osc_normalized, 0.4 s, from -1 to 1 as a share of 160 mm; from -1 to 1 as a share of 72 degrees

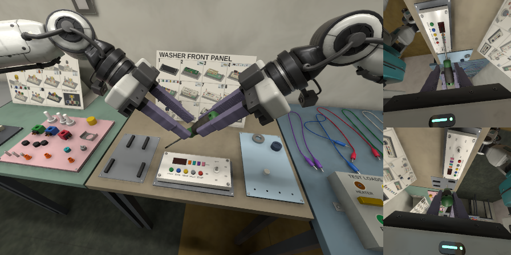R 410 -16 203, 6 70 -72, -100 9 0, 32. L 412 28 197, -7 -70 -71, 100 -9 0, 46. Base. Camera 152 3 449, 71 3 -70, 4 -100 0

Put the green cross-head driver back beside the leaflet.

[0.000, 0.000, 0.000, 0.000, 0.000, 0.000, 1.00, -0.003, -0.103, -0.070, 0.000, 0.000, 0.000, 0.28, 0.000, 0.000, 0.000]
